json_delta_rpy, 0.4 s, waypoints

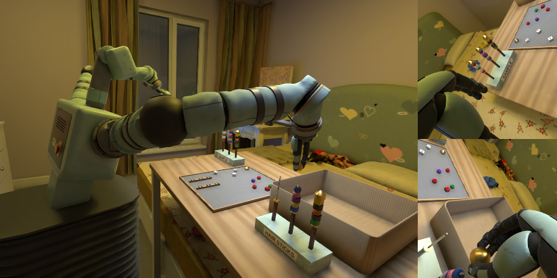R 410 -611 1018, 0 1 -100, 97 24 0, 18, tips 13 23 104, 18 54 106, 3 54 105. L 530 240 1078, 0 0 -100, -77 64 0, 81, tips 13 10 103, 18 -89 104, 3 -90 105. Base. Camera -140 -858 1209, 66 71 -23, 74 -67 5

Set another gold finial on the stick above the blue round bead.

{"right": {"position": {"x": -3.8, "y": -10.1, "z": -8.6}, "rotation": {"roll": -0.5, "pitch": 0.2, "yaw": 0.3}, "grip": 0.05, "thumb": {"thumb_x": 1.2, "thumb_y": 12.1, "thumb_z": -3.1}, "index": {"index_x": -0.7, "index_y": -8.5, "index_z": -2.3}, "middle": {"middle_x": 0.3, "middle_y": -3.2, "middle_z": -1.1}}, "left": {"position": {"x": 0.0, "y": 0.3, "z": -0.1}}}
